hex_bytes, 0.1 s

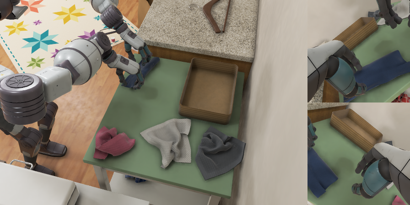R -113 981 958, 0 100 0, 99 0 -16, 31, tips 21 32 153, 30 84 155, 6 84 154. L -81 1017 1153, 15 99 -8, -88 17 44, 40, tips 21 -26 153, 30 -87 155, 6 -88 155. Camera 1079, 0 76 65, 100 1 0

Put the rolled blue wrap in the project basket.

8757FB82C7F57FD849AE480080080080080080080080080078E7CA7FC7B77FC7F6B3A8017F17FA8008187F9800800800
